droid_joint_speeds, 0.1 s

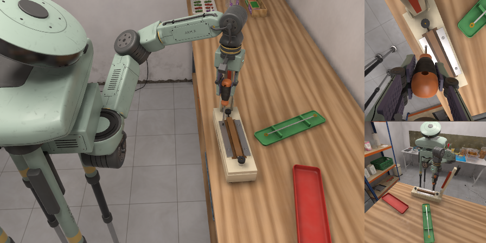R joints -81 114 65 96 -118 -111 -89, 619 205 234, 0 0 -100, 90 -43 0, 31. Torso joints 602. Base. Camera 443 -657 889, 2 73 -68, 100 -4 -1

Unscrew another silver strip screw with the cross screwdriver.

[0.05, -0.05, -0.03, -0.05, 0.00, -0.12, -2.17, 0.82, -0.004, 0.000, 0.000, 0.00]
